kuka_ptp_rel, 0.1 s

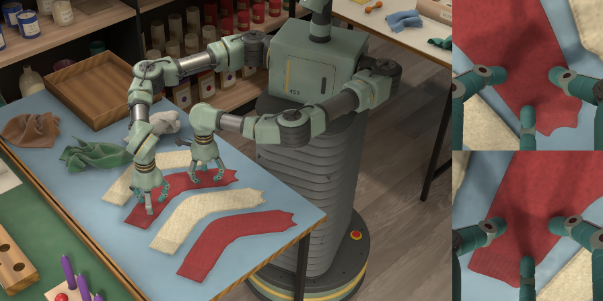R joints 89 44 -97 78 -119 99 94, 573 -323 21, 0 0 -100, 0 100 0, 50, tips 0 -33 147, 28 16 147, -29 16 147. L joints 88 -22 -97 70 -120 100 -83, 390 -228 22, 0 0 -100, -81 -59 0, 50, tips 0 33 147, 28 -16 147, -29 -16 147. Torso joints 281. Base. Camera 1600 472 1315, -68 -35 -65, -44 90 -2

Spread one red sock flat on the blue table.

R: PTP_REL {A1 -0.22, A2 -0.03, A3 0.03, A4 -0.06, A5 -0.03, A6 -0.20, A7 0.07}
L: PTP_REL {A1 -0.14, A2 0.00, A3 -0.10, A4 0.00, A5 -0.06, A6 -0.11, A7 0.06}
L: GRIP(50.0)
